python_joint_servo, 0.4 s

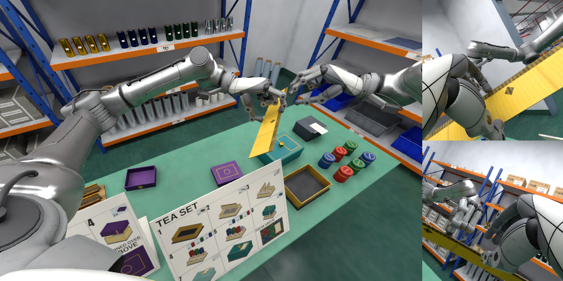R joints 56 53 -33 98 132 -48 -40, 644 -65 427, -5 72 -69, 20 68 70, 20, tips 16 32 134, 25 68 136, 7 68 136, -10 44 71. L joints 58 50 -42 106 131 -46 -42, 574 -6 390, -15 -67 -73, -4 74 -67, 32, tips 14 -17 125, 16 -82 124, 7 -48 68, -11 -46 61. Torso joints 809. Base. Head 19 46. Camera 132 26 709, 66 23 -72, 33 -95 0
right.servo_j([0.980, 0.919, -0.583, 1.714, 2.308, -0.841, -0.694])
right.gripper.move(0.020)
right.move_thumb(0.016, 0.032, 0.134)
right.move_index(0.025, 0.068, 0.136)
right.move_middle(0.007, 0.068, 0.136)
right.move_ring(-0.010, 0.044, 0.071)
left.servo_j([1.017, 0.864, -0.725, 1.851, 2.292, -0.797, -0.732])
left.gripper.move(0.032)
left.move_thumb(0.014, -0.017, 0.125)
left.move_index(0.016, -0.082, 0.124)
left.move_middle(0.007, -0.048, 0.068)
left.move_ring(-0.011, -0.046, 0.061)
torso.move(0.809)
base.move(0.000, 0.000, 0.000)
head.move(0.331, 0.799)

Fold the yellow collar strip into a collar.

right.servo_j([0.983, 0.919, -0.586, 1.712, 2.305, -0.842, -0.692])
right.move_thumb(0.015, 0.032, 0.134)
right.move_index(0.025, 0.069, 0.136)
right.move_middle(0.007, 0.069, 0.136)
right.move_ring(-0.010, 0.044, 0.072)
left.servo_j([1.016, 0.862, -0.725, 1.846, 2.291, -0.799, -0.734])
left.gripper.move(0.017)
left.move_thumb(0.016, -0.035, 0.121)
left.move_index(0.018, -0.066, 0.119)
head.move(0.330, 0.799)
